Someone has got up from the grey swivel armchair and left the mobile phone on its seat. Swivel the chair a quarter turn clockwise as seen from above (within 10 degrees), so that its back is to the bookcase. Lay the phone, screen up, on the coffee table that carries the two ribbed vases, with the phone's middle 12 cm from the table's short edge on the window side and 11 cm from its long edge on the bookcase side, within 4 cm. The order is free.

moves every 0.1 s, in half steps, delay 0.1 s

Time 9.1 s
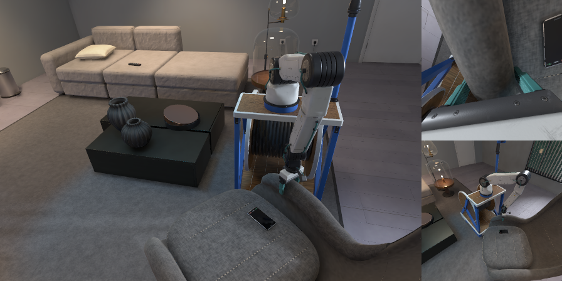C534 R589742484500600501413500450091

R576502429498524501500
R572502425497526500500
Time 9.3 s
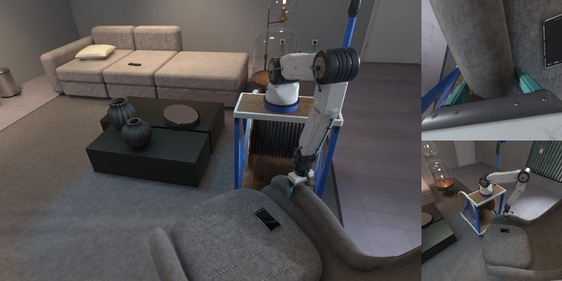C534 R598742478500600501408501460091

R567502419497526500500
R563502414497526500500
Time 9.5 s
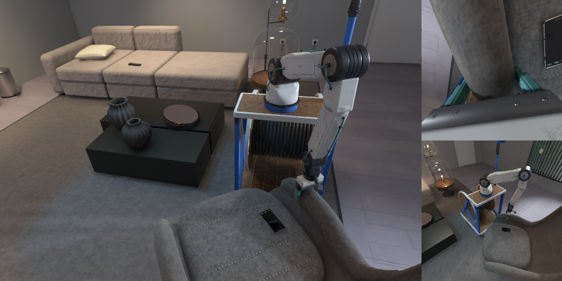C534 R606742470500600501404501471091

R558502411497528500500
R554502406497528500500
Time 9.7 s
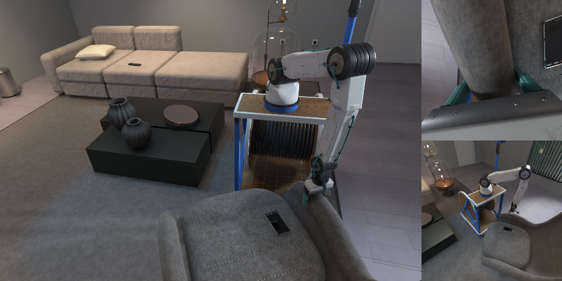C534 R613742462500600501402501481091

R549502403497530500500
R543502400497530500500
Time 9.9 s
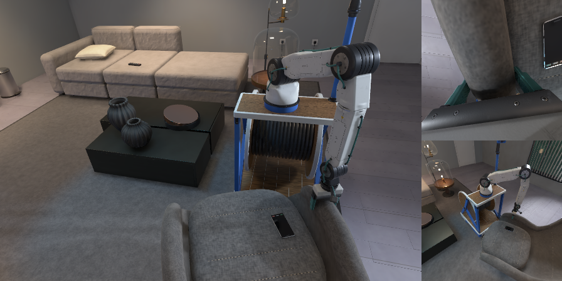C534 R619742453500600501400500492091

R536502398497530500500
R530504400497528500500
